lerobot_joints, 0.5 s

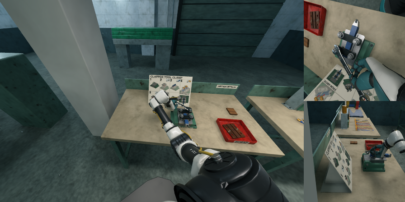R joints 28 20 75 -20 -92 -138, 495 -547 1021, 43 -86 -28, -41 9 -91, 0, tips 24 47 120, 27 66 125, 8 55 120, -10 40 67, -22 39 59. Torso joints 456. Base. Camera 63 -48 1568, 65 -41 -65, -53 -85 0
{"j1.pos": 27.5, "j2.pos": 20.2, "j3.pos": 75.2, "j4.pos": -20.2, "j5.pos": -91.8, "j6.pos": -138.5, "grip.pos": 0, "thumb_x.pos": 23.6, "thumb_y.pos": 46.9, "thumb_z.pos": 119.9, "index_x.pos": 27.2, "index_y.pos": 65.9, "index_z.pos": 125.2, "middle_x.pos": 8.2, "middle_y.pos": 55.3, "middle_z.pos": 119.7, "ring_x.pos": -9.9, "ring_y.pos": 40.2, "ring_z.pos": 66.6, "little_x.pos": -21.7, "little_y.pos": 39.3, "little_z.pos": 59.3, "t1.pos": 456.1, "forward.pos": 0.0, "left.pos": 0.0, "turn_left.pos": 0.0}

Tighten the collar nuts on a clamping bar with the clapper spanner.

{"j1.pos": 29.7, "j2.pos": 20.3, "j3.pos": 71.5, "j4.pos": -20.8, "j5.pos": -91.1, "j6.pos": -136.7, "grip.pos": 0, "thumb_x.pos": 19.0, "thumb_y.pos": 66.5, "thumb_z.pos": 108.9, "index_x.pos": 25.9, "index_y.pos": 58.1, "index_z.pos": 123.3, "middle_x.pos": 5.8, "middle_y.pos": 44.8, "middle_z.pos": 114.2, "ring_x.pos": -9.9, "ring_y.pos": 40.2, "ring_z.pos": 66.7, "little_x.pos": -21.5, "little_y.pos": 39.3, "little_z.pos": 59.2, "t1.pos": 456.1, "forward.pos": 0.0, "left.pos": -0.2, "turn_left.pos": 0.0}
